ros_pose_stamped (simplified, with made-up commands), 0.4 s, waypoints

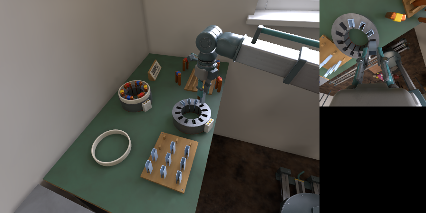R 745 -134 136, 0 0 -100, -57 -82 0, 20. Base. Camera 664 434 620, 33 -63 -70, -92 -38 -9
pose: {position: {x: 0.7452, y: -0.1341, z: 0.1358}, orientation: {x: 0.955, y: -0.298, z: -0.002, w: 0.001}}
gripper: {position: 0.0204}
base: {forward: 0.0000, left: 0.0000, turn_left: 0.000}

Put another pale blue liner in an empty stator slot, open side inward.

pose: {position: {x: 0.7460, y: -0.1339, z: 0.1232}, orientation: {x: 0.955, y: -0.297, z: -0.002, w: 0.001}}
gripper: {position: 0.0145}
base: {forward: 0.0000, left: 0.0001, turn_left: 0.000}
